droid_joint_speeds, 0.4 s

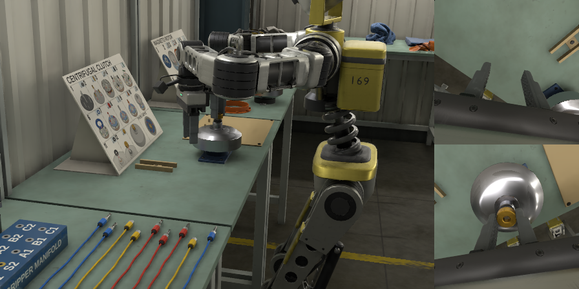R joints 82 18 -81 113 -95 99 -69, 335 -10 128, 0 0 -100, -29 -96 0, 29. L joints 98 71 -95 129 -86 90 -89, 333 261 136, 0 0 -100, 54 -84 0, 50. Torso joints 430. Base. Camera -89 1574 560, 25 -92 -31, -96 -27 3

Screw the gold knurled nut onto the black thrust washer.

[0.02, 0.00, -0.03, 0.00, 0.01, -0.02, 1.99, 1.00, -0.01, 0.00, 0.00, 0.00, -0.01, -0.01, 0.00, 0.54, 0.003, 0.000, 0.000, 0.000]
